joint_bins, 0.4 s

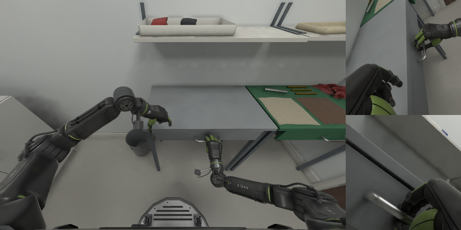R joints 24 43 -83 89 -83 -75 133, 483 -206 684, 92 1 -40, 40 0 92, 0, tips 14 39 123, 23 51 123, 6 52 123, -10 41 61, -21 40 55. L joints 58 37 -54 114 70 -76 -4, 438 59 853, 5 2 -100, -38 93 0, 58, tips 15 3 125, 15 -97 126, 6 -43 74, -10 -40 66, -22 -39 60. Torso joints 315. Base. Head 0 46. Camera 102 -1 1285, 69 0 -72, 0 -100 0

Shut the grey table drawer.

126 130 128 132 127 126 126 70 128 124 128 127 137 128 129 136 128 128 127 129 128 128 129 128 128 128 128 128 128 128 153 128 128 128 128 128 128 128 128 128 128 128 128 128 128 128 128 128 128 128 128 128
